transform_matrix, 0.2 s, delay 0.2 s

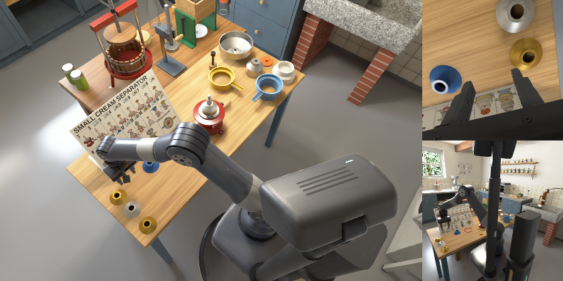R 560 216 113, 0 0 -100, 1 100 0, 54. Base. Camera 17 348 1155, 33 -39 -86, -76 -65 1
matrix: -1.000 0.009 0.000 0.560 0.009 1.000 0.002 0.216 0.000 0.002 -1.000 0.113; gripper: 0.054
base: 0.000 0.000 0.000

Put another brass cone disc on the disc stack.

matrix: -1.000 0.008 0.002 0.566 0.008 1.000 0.009 0.288 -0.002 0.009 -1.000 0.070
